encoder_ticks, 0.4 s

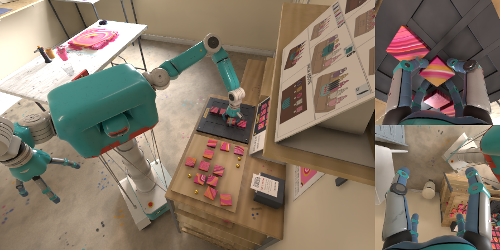R joints 99 69 -49 109 123 -115 -16, 342 -242 1268, 0 1 -100, 0 100 1, 126, tips 0 -73 123, 72 0 123, 0 72 123, -72 0 123. L joints 54 109 -96 105 -80 46 -52, 260 608 880, -1 1 -100, 59 -81 -1, 53, tips 0 33 123, 31 0 122, 0 -33 123, -33 0 123. Torso joints 486. Base. Camera 775 -26 1781, -55 33 -76, 56 83 -4
3179,2830,1496,3292,3452,737,1869,126,0,-73,123,72,0,123,0,72,123,-72,0,123,2660,3293,952,3244,1141,2567,1458,53,0,33,123,31,0,122,0,-33,123,-33,0,123,486,0,0,2048

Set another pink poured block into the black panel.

3179,2830,1496,3292,3453,737,1869,126,0,-73,123,72,0,123,0,72,123,-72,0,123,2666,3307,960,3250,1156,2580,1446,53,0,33,123,36,0,123,0,-33,123,-33,0,123,486,0,0,2048
